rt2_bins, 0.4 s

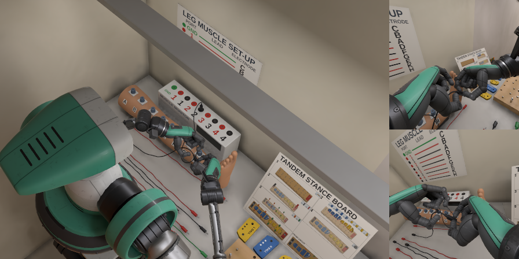R 381 -50 1070, 0 82 -57, 100 0 0, 1, tips 18 34 106, 19 56 108, 7 45 63, -10 43 56, -22 42 51. L 383 -35 1097, 1 -65 -76, -87 36 -32, 12, tips 18 -28 106, 17 -66 108, 7 -43 74, -10 -40 66, -22 -39 59. Base. Camera -256 -584 2420, 44 38 -81, 71 -70 6

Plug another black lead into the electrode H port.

0 128 128 128 128 128 128 255 128 128 128 128 128 128 128 128 128 128 128 128 128 128 128 127 117 115 124 128 130 234 128 126 128 129 131 128 128 128 128 128 128 128 128 128 128 128 128 128
